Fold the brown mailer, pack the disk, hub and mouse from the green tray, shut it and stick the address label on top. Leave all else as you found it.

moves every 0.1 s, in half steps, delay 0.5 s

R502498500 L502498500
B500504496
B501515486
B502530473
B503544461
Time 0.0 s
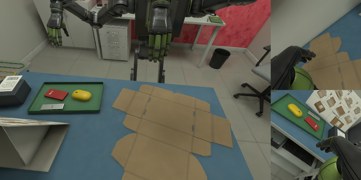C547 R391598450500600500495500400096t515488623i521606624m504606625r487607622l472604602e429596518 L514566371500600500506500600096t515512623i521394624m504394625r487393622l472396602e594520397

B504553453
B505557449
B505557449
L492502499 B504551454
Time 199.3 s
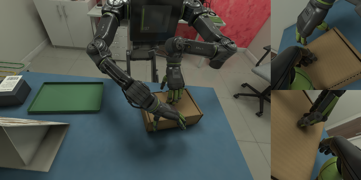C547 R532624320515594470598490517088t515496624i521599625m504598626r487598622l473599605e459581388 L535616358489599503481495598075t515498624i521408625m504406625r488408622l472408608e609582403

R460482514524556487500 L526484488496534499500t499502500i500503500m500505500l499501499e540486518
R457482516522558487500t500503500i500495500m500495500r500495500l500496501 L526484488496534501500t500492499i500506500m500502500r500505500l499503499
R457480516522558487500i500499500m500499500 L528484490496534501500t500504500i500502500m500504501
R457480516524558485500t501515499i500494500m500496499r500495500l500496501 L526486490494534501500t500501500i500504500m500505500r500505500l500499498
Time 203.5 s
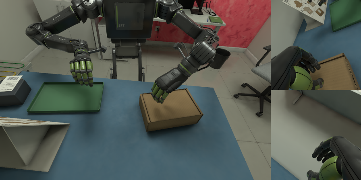C547 R447590349524557421516418446031t515524624i521570625m504570625r487570622l473573609e363585435 L518605349492600500591507540020t515471624i521436625m504435625r488435622l473433609e583577419

B488458497
B490466498
B493476498
B496486499
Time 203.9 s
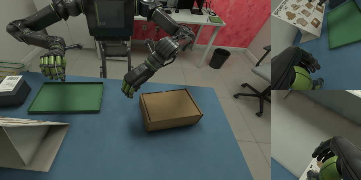C547 R421590355524556421516417446031t515524624i521570625m504570625r487570622l473573609e342585441 L492605354492600500592507540020t515471624i521436625m504435625r488435622l473433609e562577422

B499494500
R506498501
hold
hold
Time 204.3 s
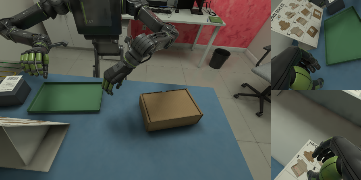C547 R402590359523556421515417446031t515524624i521570625m504570625r487570622l473573609e320585446 L473605358492600500592507539020t515471624i521436625m504435625r488435622l473433609e540577426

hold
hold
hold
hold
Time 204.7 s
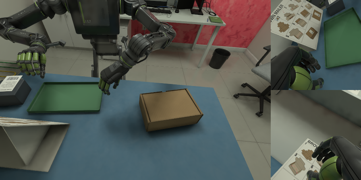C547 R401590359523557421516418446031t515524624i521570625m504570625r487570622l473573609e319585446 L473605357492600501592507539020t515471624i521436625m504435625r488435622l473433609e539577426

hold
hold
R461510531494504499500
R421520559490508499500
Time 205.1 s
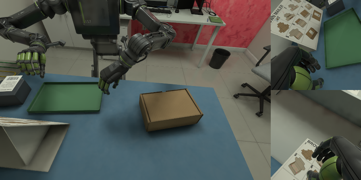C547 R401590359523556421515417446031t515524624i521570625m504570625r487570622l473573609e318585447 L472605358492600501592507539020t515471624i521436625m504435625r488435622l473433609e539577426

R405524573488508496500
R407526574488508496500
R409528570490508499500
R411526568490508499500
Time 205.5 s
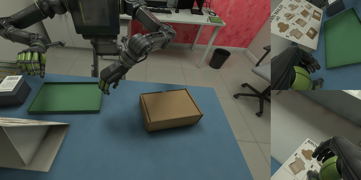C547 R400590360523556420515417446031t515524624i521570625m504570625r487570622l473573609e318585447 L472605358492600501592507539020t515471624i521436625m504435625r488435622l473433609e539577426

R411524570488508498500
R409524572488508498500
R409526570488508498500
R409526570488508498500
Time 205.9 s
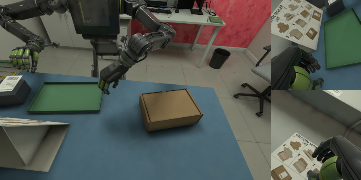C547 R377596376518548414510412453031t515524624i521570625m504570625r487570622l473573609e307570470 L472605358492600500592507539020t515471624i521436625m504435625r488435622l473433609e539577426

R409532568488508498500e500478516
R417540559492508497500e501502508
R446564525510506499500
R477582491528502504500
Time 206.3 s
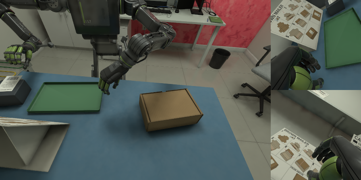C547 R358602391514540409507408461031t515524624i521570625m504570625r487570622l473573609e305555478 L472605358492600501592507539020t515471624i521436625m504435625r488435622l473433609e538577425

R496554485522502503500
R501518496
R502500502502500500500
hold
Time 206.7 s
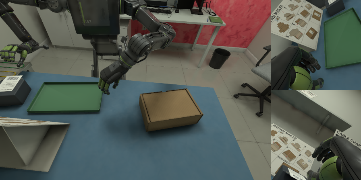C547 R341612402510538408504408462031t515524624i521570625m504570625r487570622l473573609e306553479 L472605358492600501592507539020t515471624i521436625m504435625r488435622l473433609e538577425

hold
R503498480r500499500l500498500
R506500458t500505500i500497500m500499500r500494500l500494500
R507500451t500504500i500495500m500495500r500495500l500496500
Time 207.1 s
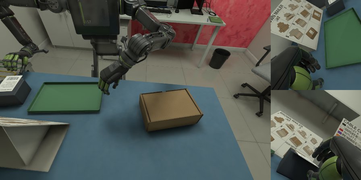C547 R340620400509547412505412453031t515524624i521570625m504570625r487570622l473573609e305556478 L472605358492600501592507539020t515471624i521436625m504435625r488435622l473433609e538577425

R507498454t500504500i500495500r500495500l500495500
R506496473t500504500i500495500m500495500r500495500l500495500
Ri500495500m500495500r500495500l500495500
Rt500504500i500495500m500495500r500494500l500495500
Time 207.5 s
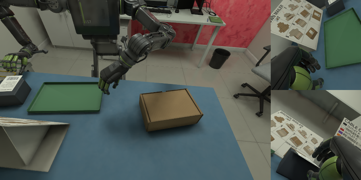C547 R340620395509547412505412453030t515525624i521569625m504569625r487568622l473570609e305558478 L472605358492600501592507539020t515471624i521436625m504435625r488435622l473433609e538577425

Rt500504500i500495500m500495500r500494500l500495500
Rt500504500i500495500m500495500r500494500l500494500
Rt500504500i500495500m500495500r500494500l500494500
Rt500504500i500494500m500495500r500495500l500494500
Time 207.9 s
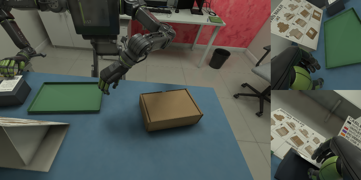C547 R341620388509547412505412453018t515530624i521563625m504563625r487561622l473564609e305561477 L472605358492600501592507539020t515471624i521436625m504435625r488435622l473433609e538577425

Rt500504500i500494500m500495500
Rt500504500i500499500m500495500r500499499
Rt500505500i500500499m500500499
Rt500504500
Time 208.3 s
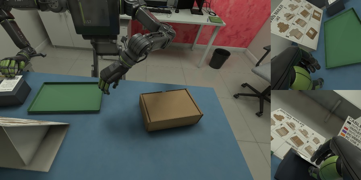C547 R341620388509547412505412453007t515535624i521556626m504557625r487554622l473557610e305561477 L472605358492600501592507539020t515471624i521436625m504435625r488435622l473433609e538577425

Rt500506498i500493498m500496498r500499500l500496500
R500496500498500500500t501510496i499489497m501493498
R501480504492500499500t501514494i499488496m501493498r501497499
R501466508486500500500i499490497
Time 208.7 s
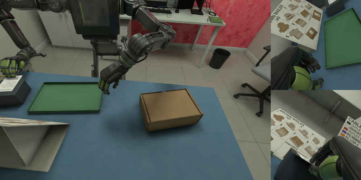C547 R341620389509547412505412453002t515537625i521554626m504554626r487552622l473553610e305561477 L472605358492600501592507539020t515471624i521436625m504435625r488435622l473433609e538577425

R500458512482500499500t501513495
R500454514480500497500
R500454512482500497500i499491496
R505454511482500499500
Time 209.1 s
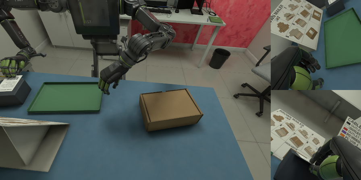C547 R341618388509545411504410456000t515539624i521552626m504552625r487552622l473550610e305561477 L472605358492600501592507539020t515471624i521436625m504435625r488435622l473433609e538577425

R524448518486500500500
R544440529490500499500
R554434534492500499500
R552440534494500499500
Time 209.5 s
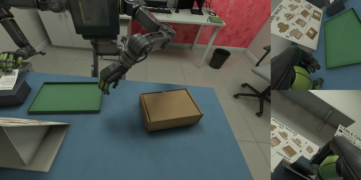C547 R341609391510532406503405468000t515541624i521551626m504552625r488550621l473549610e305558477 L472605358492600500592507539020t515471624i521436625m504435625r488435622l473433609e538577425

R533462521496500499500
hold
R502496500
hold
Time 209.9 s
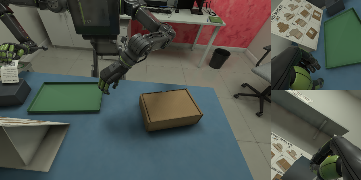C547 R348596396510524404503403476000t515541623i520551626m504552625r488550621l473549610e306553479 L472605358492600501592507539020t515471624i521436625m504435625r488435622l473433609e538577425

hold
B502505500
B504515501
B507525502
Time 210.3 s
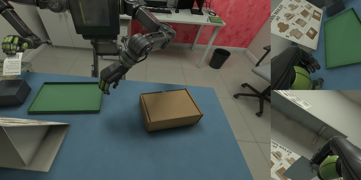C547 R352592398510523403502403477000t515541623i520551626m504552625r488550621l473549610e306551480 L472605358492600501592507539020t515471624i521436625m504435625r488435622l473433609e538577425

B510535503
B513544503
B515550503
B516556503
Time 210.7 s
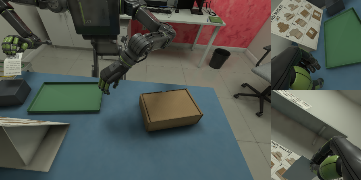C547 R354592398510523403502403477000t515541623i520551626m504552625r488550621l473549610e309551479 L474605357493600500592507539020t515471624i521436625m504435625r488435622l473433609e541577425

B517561504
B518563504
B518564505
B518563504
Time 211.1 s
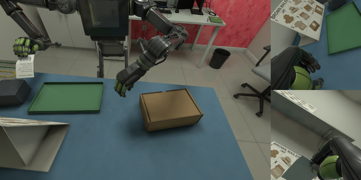C547 R372592394511523403502403477000t515541623i520551626m504552625r488550621l473549610e321551475 L492605354492600500592507540020t515471624i521436625m504435625r488435622l473433609e555577423

B517560504
B516556504
B515550504
B513543503
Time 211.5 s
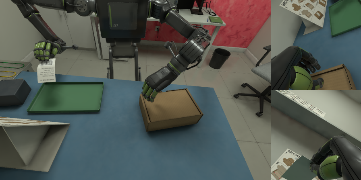C547 R404592386512523403503403477000t515541623i520551626m504552625r488550621l473549610e355551466 L524605348492600500591507541020t515471624i521436625m504435625r488435622l473433609e589577417

B510534502
B507525501
B504515501
hold
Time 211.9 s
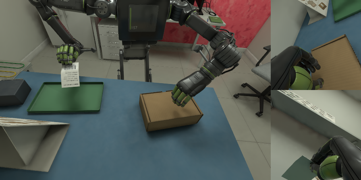C547 R431592380513523404503403477000t515541623i520551626m504552625r488550621l473549610e381550459 L551605343492600500590507542020t515471624i521436625m504435625r488435622l473433609e615577413

hold
hold
hold
hold
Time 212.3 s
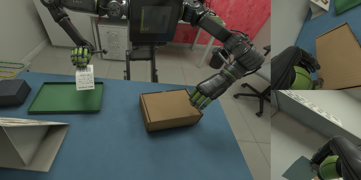C547 R443591377514523404503403477000t515541623i520551626m504552625r488550621l473549610e391550457 L564605341492600500590508542020t515471624i521436625m504435625r488435622l473433609e626577412

hold
hold
hold
hold
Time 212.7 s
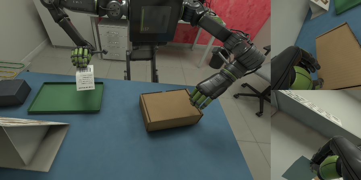C547 R442592377514523404503403477000t515541623i520551626m504552625r488550621l473549610e392550457 L563605341492600500590507542020t515471624i521436625m504435625r488435622l473433609e627577411

R502492502e500494500 L502492502e500494500
R502476502e500478500 L502476502e500478500
R502460502e500462500 L502460502e500462500
R502450502e500454500 L502452502e500456500
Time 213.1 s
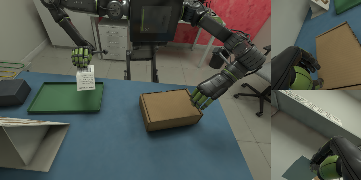C547 R443592377514523404503403477000t515541623i520551626m504552625r488550621l473549610e393551457 L563605341492600500590507542020t515471624i521436625m504435625r488435622l473433609e627577412

R502452502e500456500 L502454502e500456500
R504460503t502511496e500464498 L502460502e500460500
R504476503e500480498 L504476503e500476500
hold
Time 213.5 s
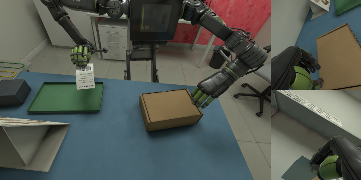C547 R442588377514523404503403477000t515541623i520551626m504552625r488550621l473549610e393548457 L563602341492600500590507542020t515471624i521436625m504435625r488435622l473433609e627575411

hold
hold
hold
hold
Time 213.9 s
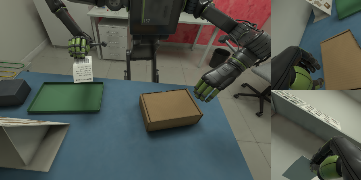C547 R443579377514523404503403477000t515541623i520551626m504552625r488550621l473549610e393538456 L563592341492600500590507542020t515471624i521436625m504435625r488435622l473433609e627564412

R550506491
R598516480500498500500
R617518476
R617516476
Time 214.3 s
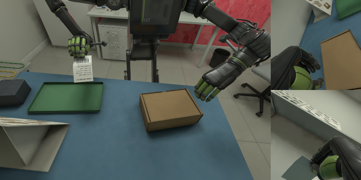C547 R443579377514523404503403477000t515541623i520551626m504552625r488550621l473549610e393538457 L564593341492600500590507542020t515471624i521436625m504435625r488435622l473433609e627565412

R616516478500498502500
R616516478
R616518478498498500500e567618443
R618518479498496500500e579606441
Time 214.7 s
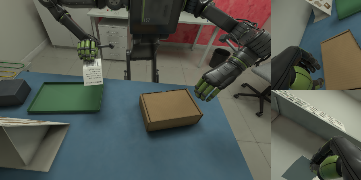C547 R459583373514523404503403477000t515541623i520551626m504552625r488550621l473549610e393555451 L564593341492600500590507542020t515471624i521436625m504435625r488435622l473433609e627565412

R616518478e589596446
R614518478e594584451
R614518478e602572454
R614518478500496500500e603560458
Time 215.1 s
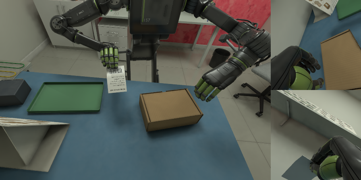C547 R483587367514523404503403478000t515541623i520551626m504552625r488550621l473549610e404583440 L564592341492600500590507542020t515471624i521436625m504435625r488435622l473433609e627565412

R614518478e605548460 L500498502
R608522479e602538468
R583548486e583528486
R553572493502498500500e555522500 L493500503
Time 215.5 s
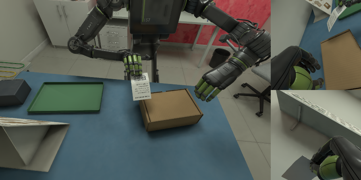C547 R508592362515522404503403478000t515541623i520551626m504552625r488550621l473549610e425602428 L564593341492600500590507542020t515471624i521436625m504435625r488435622l473433609e627564412

R522562501510498501500 L471516506501506496500
R503538507520500503500 L447532507503512490500
R495524507525500506500 L434538507504514488500
R495520507527498506500 L434538507503516490500
